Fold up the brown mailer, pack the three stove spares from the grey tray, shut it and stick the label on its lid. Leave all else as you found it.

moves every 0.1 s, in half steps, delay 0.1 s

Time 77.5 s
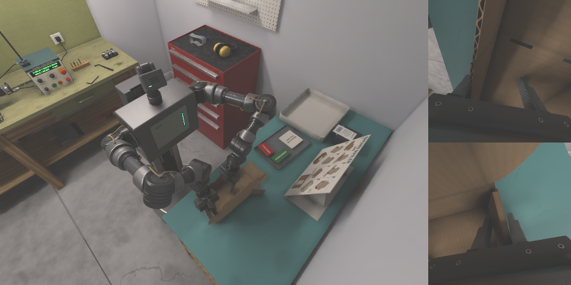C551 R488770343524589460422493438030e447672330 L503773385473595482571507430072e555684444

R491500488498500502490
R491502488498500502490
R493502489497500503490
hold
hold
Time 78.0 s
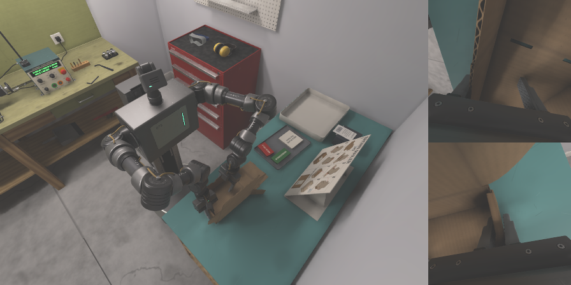C551 R487770342524589461422493437015e445671329 L503773385473595482571507430072e555684444

R498502492
R498502492498502500494
hold
hold
R498508492
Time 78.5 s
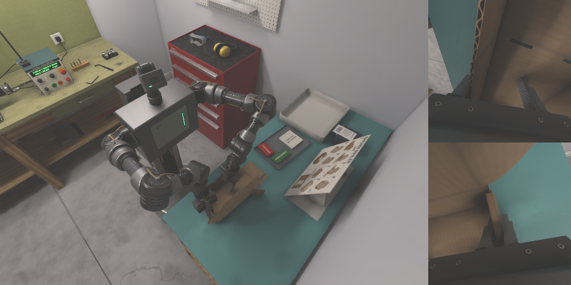C551 R487770342525589462422494437013e444672328 L503773385473595482571508430072e555684444

R498516492
R498522492497502503510
R498528492
R496532493
R498530492
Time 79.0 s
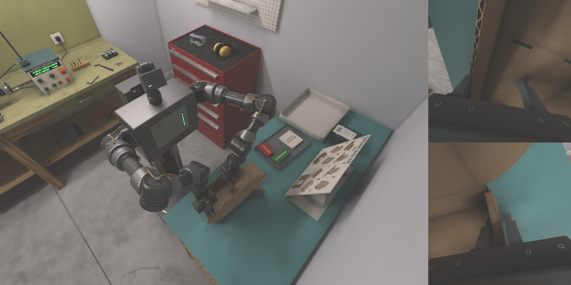C551 R486771342523589462422494437023e444672328 L503773385473595482571507430073e555684444

R500526492494502499491
hold
hold
hold
hold
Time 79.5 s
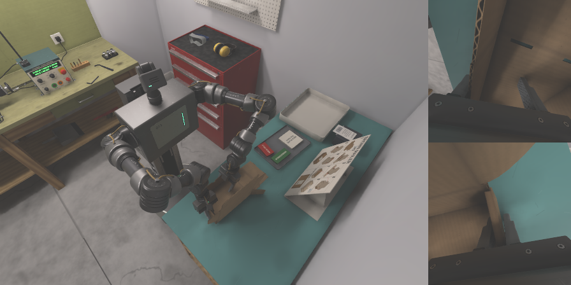C551 R487772342523590464423494437017e444673327 L503773385473595482571507430073e555684444

R499524488491504498509
R500524490
R502520491
R505506493
R507484494
R504454501500496492500
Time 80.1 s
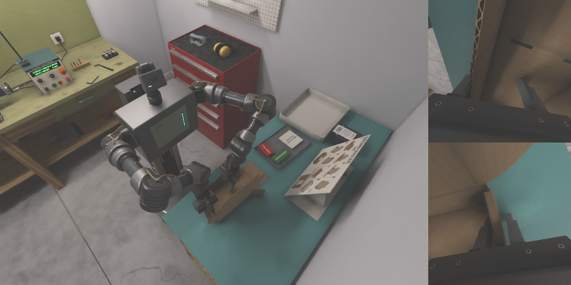C551 R486771342522590463422493438026e444672328 L503773385473595482571507430072e555684444

R498426511512492491500e445438475
R486408518526492496500
R482410522529492502500
R487438515521494503500
R498474509
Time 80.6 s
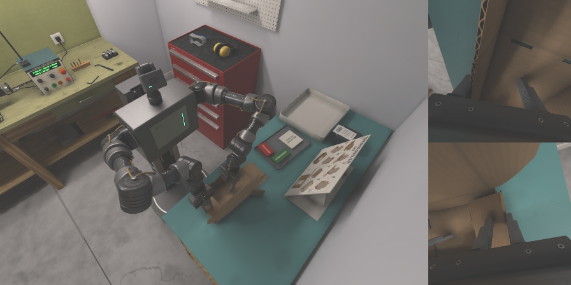C551 R484752346526594479426505433026e429659322 L503773385473595483571508430072e555684444

R502496502504500499500
hold
hold
hold
R504484474501492475534
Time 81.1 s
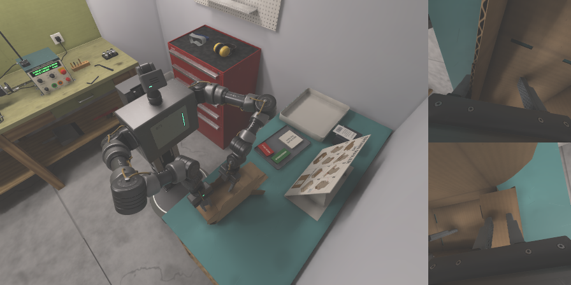C551 R484752346526595481426507433026e428659321 L503773385473595483571508430072e555684444

R501472451501486451540e372528424
R478488439514480444540e307568400
R457518444526476451534e272614408
R463548463528476461500e299636437
R484562483526480468496
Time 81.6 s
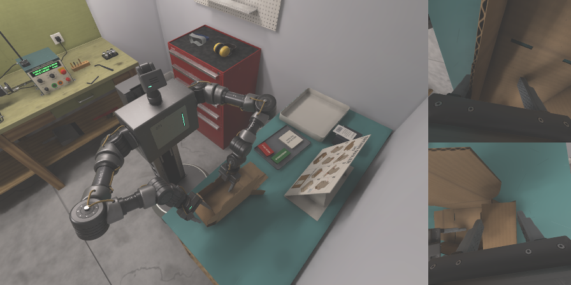C551 R479751336559581496443538427069e397670305 L503773385473595483571508430072e555684444

R516548509516488480500
R539520528508494490485
R550498538
R547492537500500500496
R537494529
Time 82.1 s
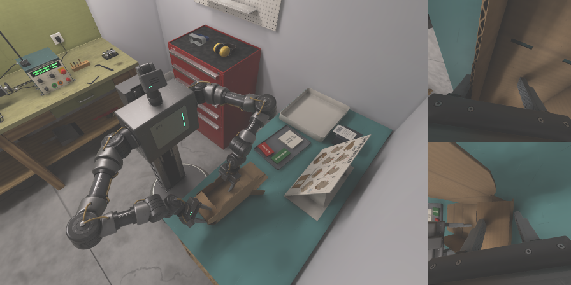C551 R485757341568573508454551427051e389687301 L503773385473595483571508430072e555684444

R530498522
R520506514494506508500
R512514510486512518500e589450523
R507522505479516525500e613436536
R507528503476518530497e628442549
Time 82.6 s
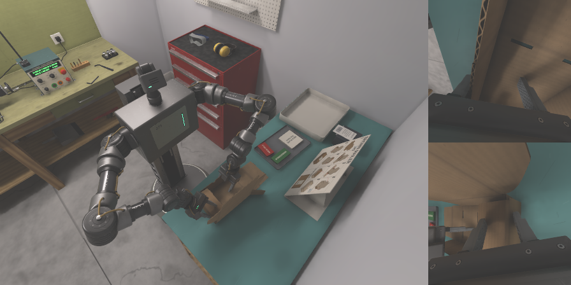C551 R489758345561579498445540427051e407679305 L503773385473595483571508430072e555684444

R504534499476520530500e628456557
R502538498476520530497e626464566
R499540494476520530500e621474575
R498540492476520530500e612484577
R496536493478518528497
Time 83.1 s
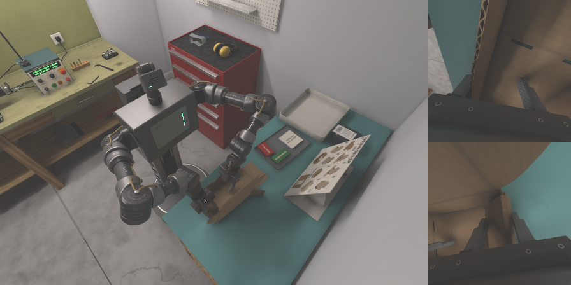C551 R489767344538588473427510432045e435671321 L503773385473595483571508430072e555684444

R496530493479516523493
R494518491484512518500
R494508491489508513489
R489504488
R489502488498502502490
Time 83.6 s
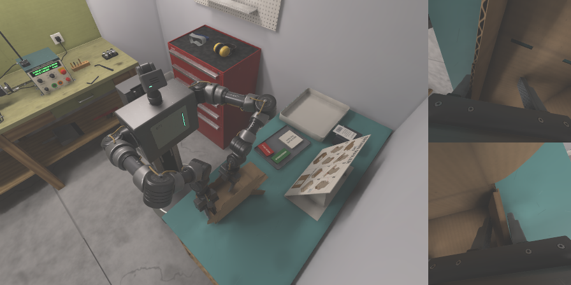C551 R488770343523589460421493439029e447671330 L503773385473595483571508430072e555684444

R489502488498500500490
R492500490498500500490
R494502491498500500490
R496502493
hold
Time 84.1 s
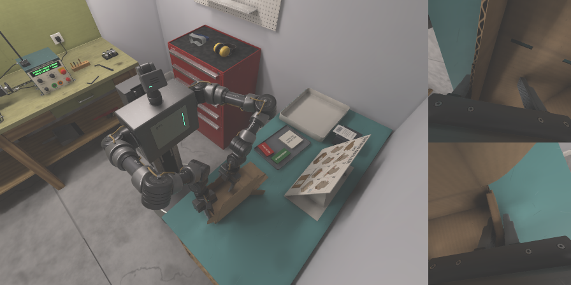C551 R486770342523589460421493439015e445671329 L503773385473595482571508430072e555684444

hold
R496502493497502503494
hold
R496502493497502503500
hold
hold
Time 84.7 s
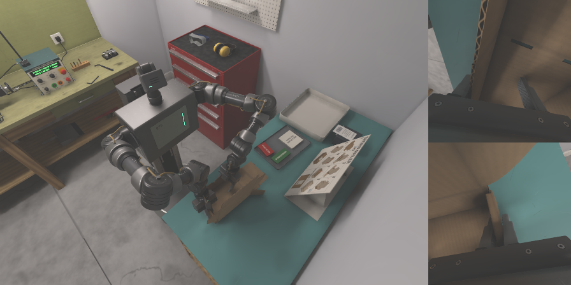C551 R486770342524589461422494438013e445671329 L503773385472595482571508430072e555684444

hold
R498510492
R498516492497502503510
R496524493
R496530493
R498528492
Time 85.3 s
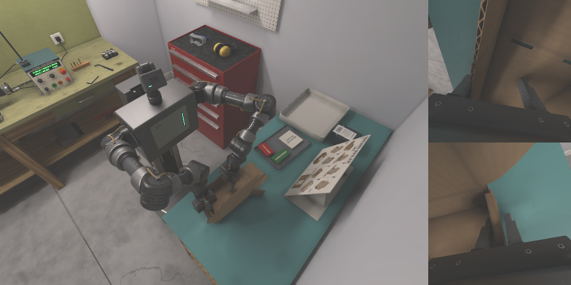C551 R486771342523589461422493438023e445672328 L503773385473595482571507430072e555684444

R500528492
R500526492493502497492
R502524491493502497500
hold
R499524488491502498500
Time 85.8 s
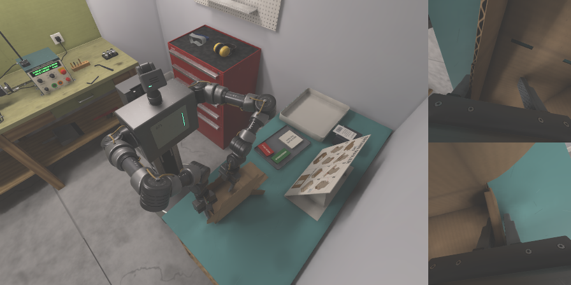C551 R486772342522590463422494438017e444673328 L503773385473595482571507430073e555684444

hold
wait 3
R497510488
R497498486
R497492486
R497492486
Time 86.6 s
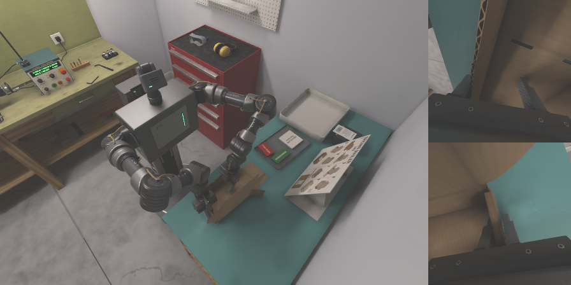C551 R486771342522590463422493438016e444672328 L503773385473595482571507430072e555684444

R497502488
R498510490
R498522492
R496528493
R496530491
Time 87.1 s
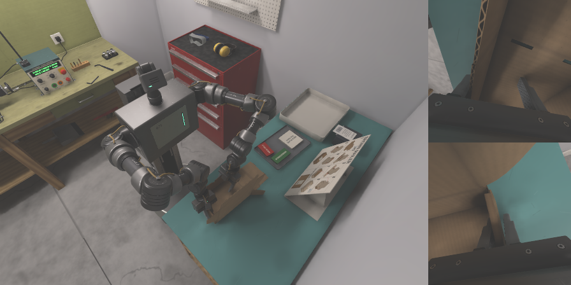C551 R486771341523589461421493438016e445672328 L503773385472594482571507430072e555684444

R496528491
hold
hold
hold
R502522491493500497510
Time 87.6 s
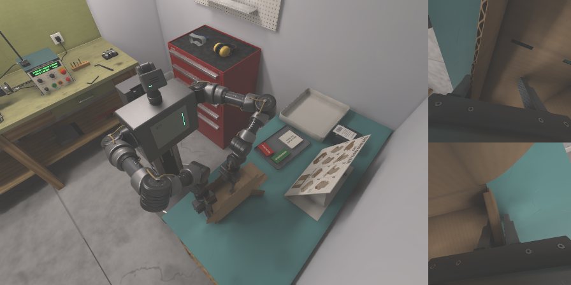C551 R485772342522590463421493438016e444673328 L503773385472594482571507430072e555684444

R505518495
R507498494e517492519
R507478496
R507476496
hold
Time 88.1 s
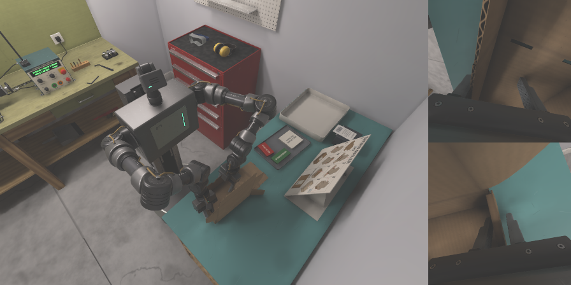C551 R486770342522590461421493439026e445671329 L503773385473595483571508430072e555684444

hold
hold
hold
hold
R497470505509496496500 L504472516
R492440512520492496500 L510430524
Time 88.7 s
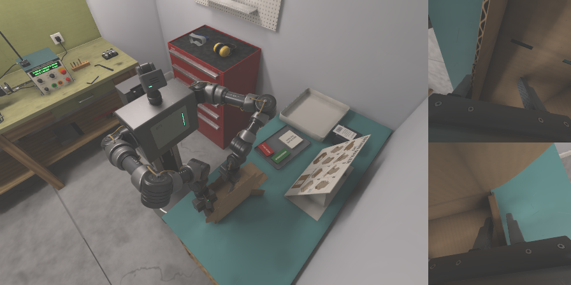C551 R486768342523589460421493439026e444668329 L503773385472595483571508430072e555683445

R484414520530492497500 L520394524e505424542
R479414527535498500500 L532394524500506500460e505422550
R492442528538522496500 L555420525488532494460e513440565
R510476528541550491500 L579452525475562489460e519464576
R523496528541568489500 L596478526466582485460e520482578
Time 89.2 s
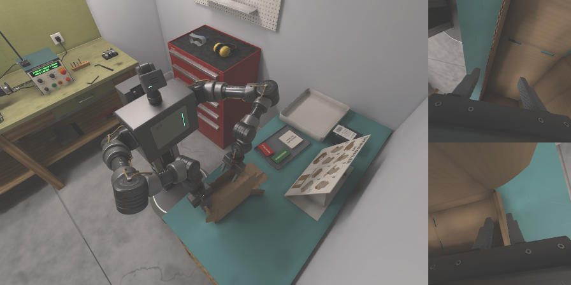C551 R483752346526595481421509440026e428659321 L510753391472595484565506425070e557669455

R525500529541574491500 L600490525464588484460
R519498529542574495500 L596492526463590480460
R516498527542574497534 L595492522462588478500
R518502527543574499500e495524489 L598492517462588476500
R521506528542574503500 L598496509463588473500
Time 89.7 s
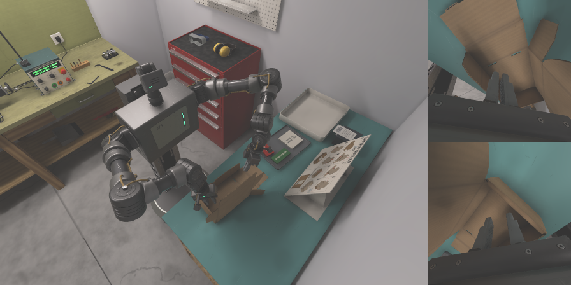C551 R488751353526597499403526502026e426664317 L533749397471593476498474403000e562667474

R520510526542574505500 L596498489463588471500e498490509
R517516523541572507500 L591500467465582473500e494490481
R515528519539568510500 L586502444473562479500
R516542517535560511500 L579506425485536487500
R518568516522538507500 L564516412492516494500
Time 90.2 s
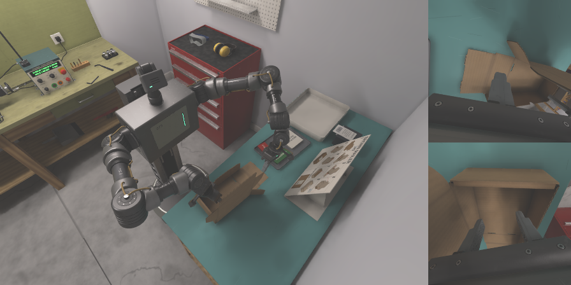C551 R493755360526595518428507569060e426676314 L559748391471590468432457441000e561666470

R518588514 L542526404
R511582512 L503538405500500498500
R503558503 L469544415
R498536502 L463534445
R498526500e502512500
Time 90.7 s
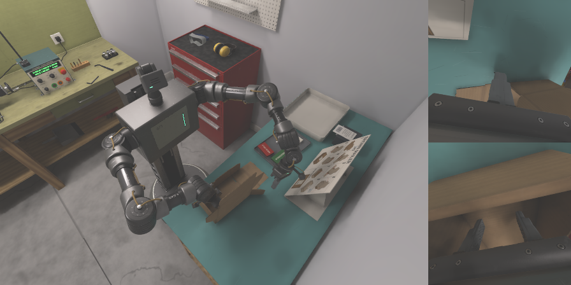C551 R496771362526594521436500577060e430688314 L564755371471590469428458444000e556673450

R500518500500500500500
R500518502
R500520502
hold
hold
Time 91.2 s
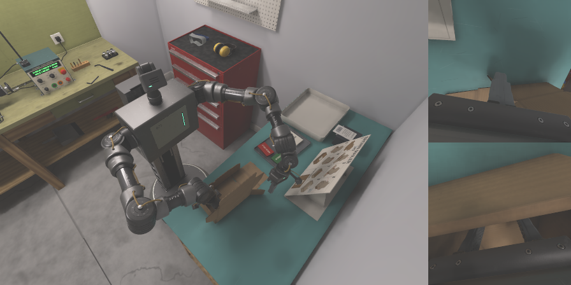C551 R496774362527594522436500577060e430689314 L561757368472590468428458444000e555674448

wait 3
L503502497
hold
L503504497
hold
hold
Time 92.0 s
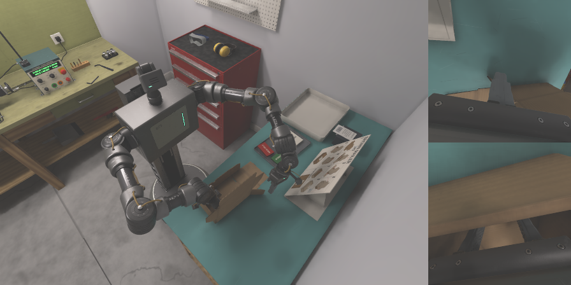C551 R496774362526594522436500577060e430689314 L561757368472590468429458444000e555675448

hold
L487522487
L471542480497500503500
L466546504481502517500
L472530539464504533500
L472520568457504536500
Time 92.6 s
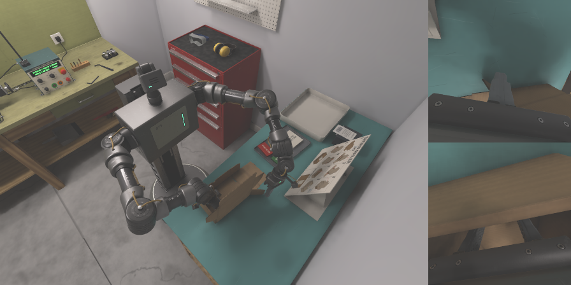C551 R496774362527594522436500577060e430689314 L556763366468588465430453447000e557680449

L466512575460506530500
L458506567475502508500e524524614
L455502555492498483500
L445500539501494467500
L437502529503492460500
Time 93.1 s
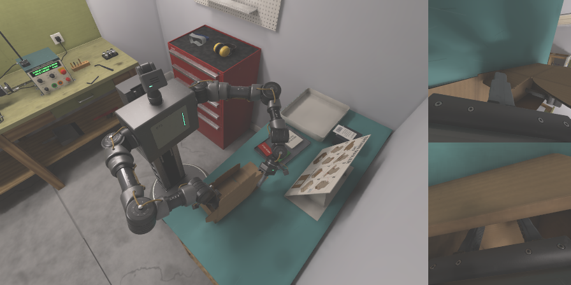C551 R496774362526594522436500577060e430689314 L546765383460574446434435462000e566688480

L428502510503490458500
L426502492502490456500
L432502472503488458500
L446500459503486458500
L461500445501486461500e452458359
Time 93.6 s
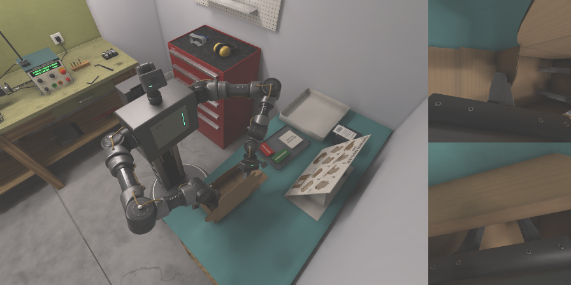C551 R496774362526594522436500577060e430689314 L529765383493583445419463454000e563680465

L476502438498486464500e439462358
L489502433495488470500e443476382
L502500436495492479500
L513500450495496489500
L515502466497498495500
